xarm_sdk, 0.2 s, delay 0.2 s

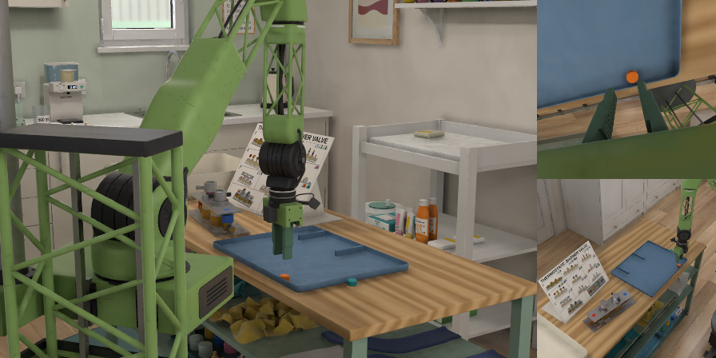R 582 -85 61, 0 0 -100, -63 -77 0, 34. Base. Camera -1147 -697 628, 92 34 -20, 35 -94 0
arm.set_servo_cartesian([581.9, -85.0, 60.5, -179.9, -0.1, -39.3])
arm.set_gripper_position(280)
base.move(0.0, 0.0, 0.0)

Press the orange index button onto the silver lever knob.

arm.set_servo_cartesian([572.6, -92.0, 33.0, -179.9, 0.0, -38.7])
base.move(0.1, 0.1, 0.0)
